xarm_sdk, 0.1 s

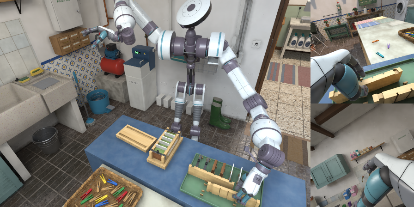R 473 -581 668, 68 -67 -30, -55 -73 39, 119, tips 21 -14 152, 30 130 154, 6 130 155. L 896 396 88, -5 -35 -94, -99 13 0, 27, tips 21 -34 153, 30 -81 155, 6 -81 154. Base. Camera 1494 212 1024, -76 -28 -58, -31 95 -5
right.set_servo_cartesian([473.1, -580.7, 667.9, 126.9, -60.5, 12.1])
right.set_gripper_position(850)
right.move_thumb(21.3, -13.6, 151.9)
right.move_index(30.0, 129.6, 153.6)
right.move_middle(5.7, 130.2, 154.5)
left.set_servo_cartesian([896.1, 396.4, 88.3, 179.7, -20.5, -97.1])
left.set_gripper_position(191)
left.move_thumb(21.2, -34.2, 153.1)
left.move_index(29.7, -81.3, 154.6)
left.move_middle(6.0, -81.4, 154.2)
base.move(0.0, 0.0, 0.0)

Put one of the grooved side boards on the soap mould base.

right.set_servo_cartesian([472.9, -580.6, 668.1, 126.9, -60.5, 12.1])
left.set_servo_cartesian([896.1, 396.4, 73.3, 179.7, -20.5, -97.2])
left.set_gripper_position(193)
left.move_thumb(21.4, -34.5, 153.2)
left.move_index(29.6, -81.5, 154.7)
left.move_middle(6.0, -81.6, 154.3)
